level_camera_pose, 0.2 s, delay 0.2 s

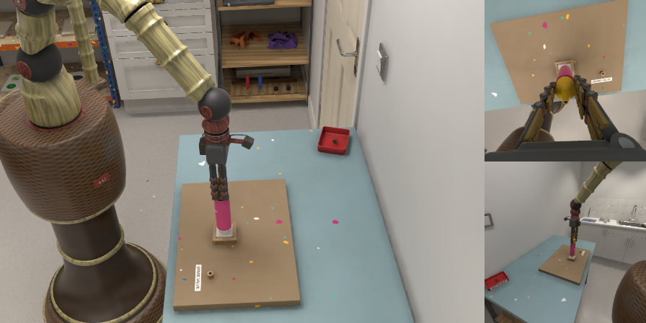R -98 1049 1121, 0 100 0, -8 0 -100, 38. Base. Camera 1275, -2 65 76, 100 4 0
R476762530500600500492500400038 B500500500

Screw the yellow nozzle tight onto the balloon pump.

R476762530499600500471500404053
